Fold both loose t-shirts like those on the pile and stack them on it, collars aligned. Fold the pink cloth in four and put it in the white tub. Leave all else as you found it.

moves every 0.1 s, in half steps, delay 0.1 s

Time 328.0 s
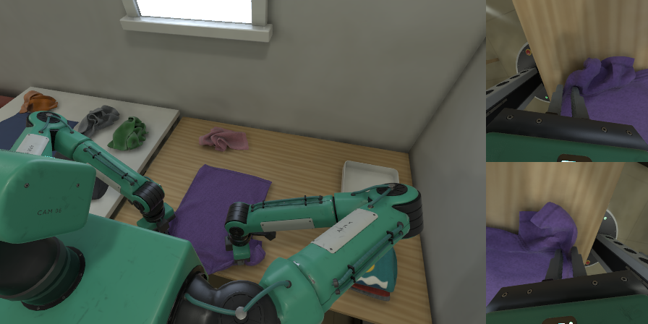C551 R486713321496599484514484402016e574627316 L418713341495598483564516575016e344626390

R500500498500500500508 L498500499500500500508
hold
R499498496 L499498496
R499494494 L499494494
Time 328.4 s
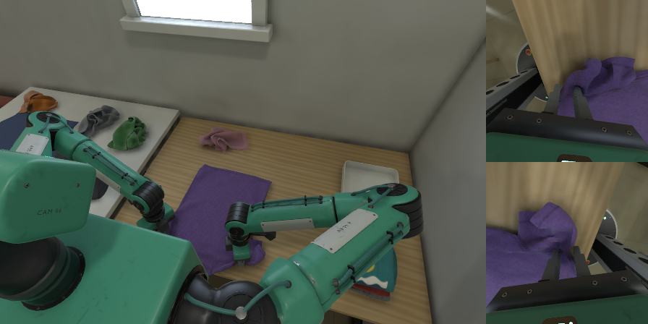C551 R486713321495599483514484402024e574627316 L418713341495598483564516575024e343626389

R500492494500500500504 L497492495502500500504
R500486492 L494486493
R499480490 L494482491
R501478489e504482499 L494478493
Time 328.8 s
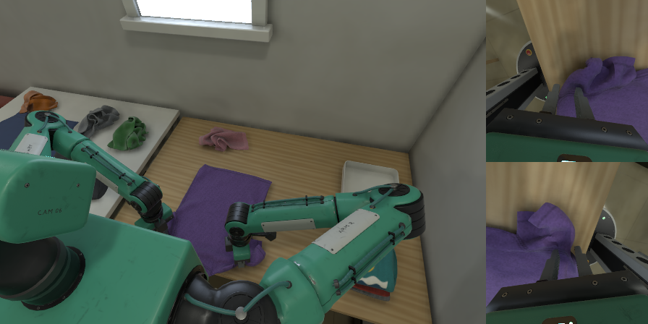C551 R486711320495598483514484402028e575626316 L417711340495598483564516575028e343626389

R504478493500498500503 L493476496500502500503
R507476496502494500500 L491474498502506500500
R510474498504490499500 L490474502501510498500
R515472500504488501500 L487474507503512497500e485470498
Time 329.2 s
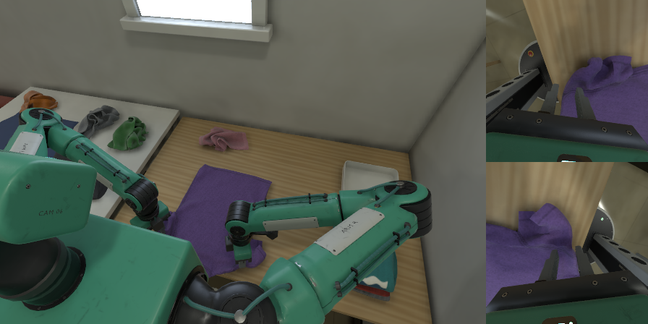C551 R488706319496599484517485403031e576622315 L415706339495599484566515573031e341623389

R519470501504488501503 L483472513503512497503
R526468504504488501500 L480468518504512499500
R530468505506488499500 L476466520504512499500
R535466508506488499500 L473466525505512497500
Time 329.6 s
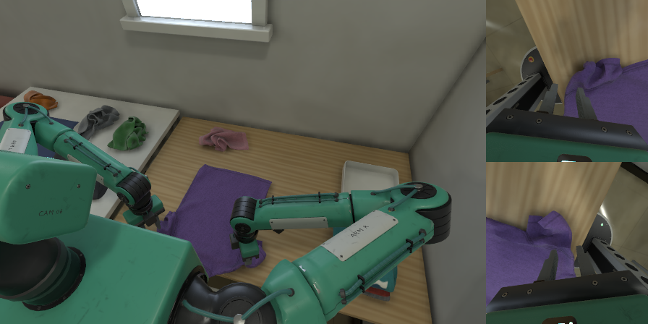C551 R493700320497599487526489404034e580617310 L412700343496599487573512567034e336616388

R539464509504488501500 L470464528505512497503
R544460510504488501500 L469460531503512497500
R549458512504488499504 L468458535503512497500
R551456514504488499500e523468436 L464458538504512499500
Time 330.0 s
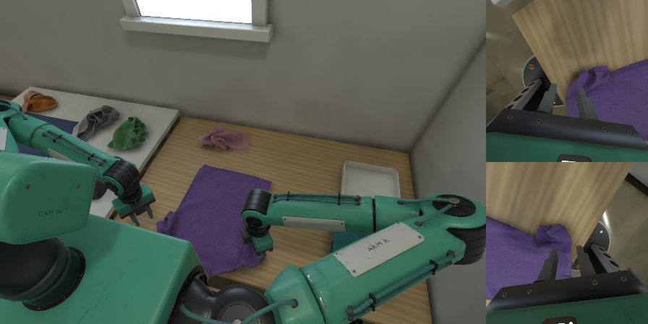C551 R502692322498600491534492406035e585611298 L406692350498600490579508561037e325609383

R549458514504488501500e521468435 L464460538504512499500
R531474509e511482460 L477474524
R511492501502498500500 L491490506502502500500
hold
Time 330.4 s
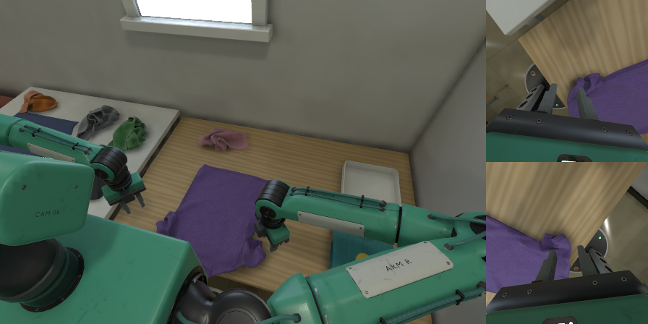C551 R510685324498600493540495409038e590605286 L400685356498600493583506556037e314604375

L500500500
hold
hold
R499500535500490500500 L522500530500510500500e525490518
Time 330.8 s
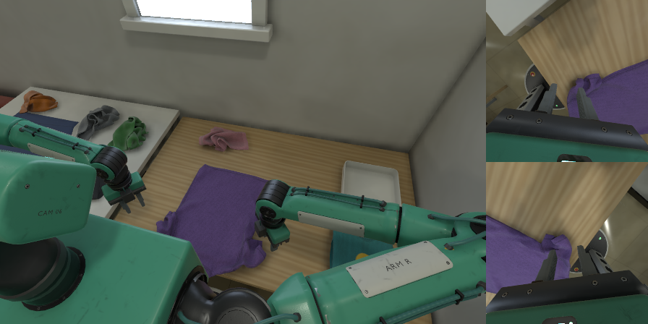C551 R510685324498600494541495409038e590605285 L400685356498600493583505556037e313604375

R499502570502480500500 L544502561500520500500e548486533
R499504587502478500500 L554504575501522498500e556494533
R498506583502478500500 L552506574501522498503e553500530
R499506577502478500500 L548506566501524498500e546498528
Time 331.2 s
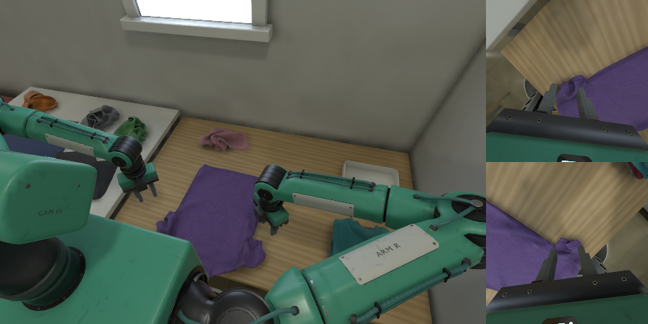C551 R510686339499600494552495415038e587604294 L409686369498600494590505544037e321602380

R500506572504478501500 L546506561503524497500
R499508570504478501500 L544508561504522499500
R499510568502478501500 L544510561504522499500
R498512566502478500500 L541512558501522498500
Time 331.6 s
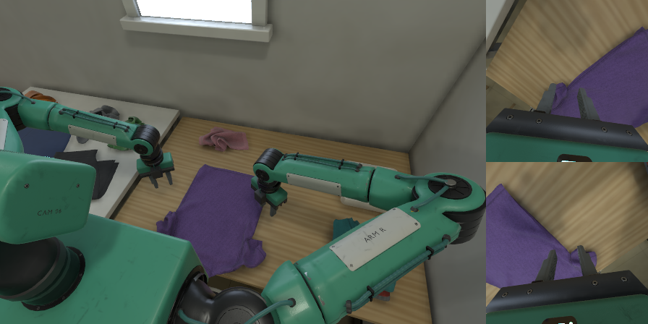C551 R510688355500600495566497425038e582604305 L419688383497600496596504528040e332602386

R500512564504476499500 L540514554501522498500e542506518
R500512558504476499500 L537514550503522497500e541504516
R500512556504478501500 L537512548503524497500
R499514554504478501500 L535514547504524499500
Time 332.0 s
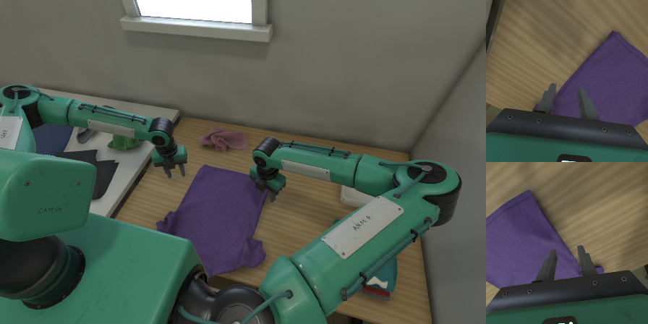C551 R511691369500600497578498437038e578605313 L428692395498600497599502511040e341604390

R501516551502478500500e476506535 L532516544502522500500
R500516548502478500500 L531516542501522498500
R499516544504478501503 L528514538503522497500
R500516541504478501500 L525516535503522497500
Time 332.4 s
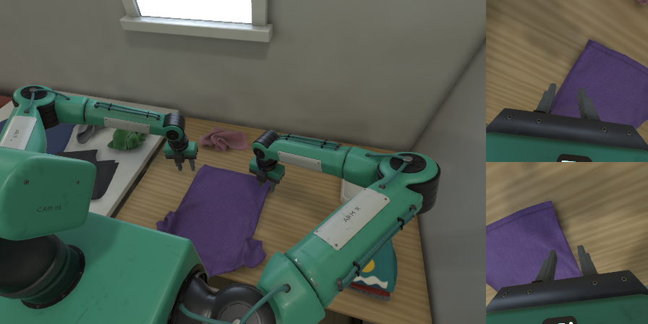C551 R511695380500600498587499451038e573606320 L435695405499600498600501494040e349606392

R502516539502478500500 L525516533503522497500
R501518537502484500500 L522520531502516500500
R501522535502490500500 L522522530500510500500
R503526534500492500500 L521526528500506500500e534518506
